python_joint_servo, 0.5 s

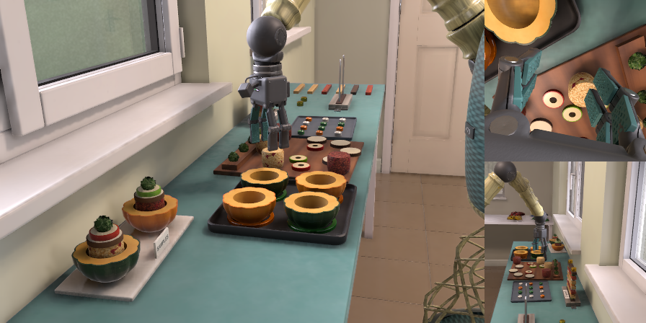R joints 143 5 38 107 -34 -50 18, 656 51 102, 0 1 -100, 57 -82 -1, 68. Torso joints 425. Camera 571 1181 431, 12 -94 -32, -99 -12 -4
arm.servo_j([2.491, 0.095, 0.663, 1.865, -0.591, -0.870, 0.312])
arm.gripper.move(0.068)
torso.move(0.425)

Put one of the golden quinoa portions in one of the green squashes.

arm.servo_j([2.516, 0.171, 0.610, 1.923, -0.626, -0.864, 0.273])
